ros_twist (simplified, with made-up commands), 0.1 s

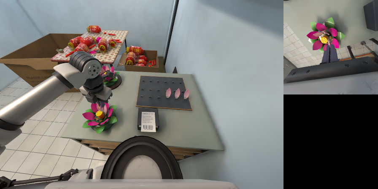R 505 195 186, 4 13 -99, -28 -95 -14, 2. Base. Head 0 50. Camera 247 0 569, 64 0 -77, 0 -100 0

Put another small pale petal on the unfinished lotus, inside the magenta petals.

twist: {linear: {x: -0.014, y: 0.017, z: -0.143}, angular: {x: 0.02, y: -0.03, z: -0.12}}
gripper: {position: 0.000}
cmd_vel: {linear: {x: 0.000, y: 0.000}, angular: {z: 0.00}}
head: {pan: 0.00, tilt: 0.00}
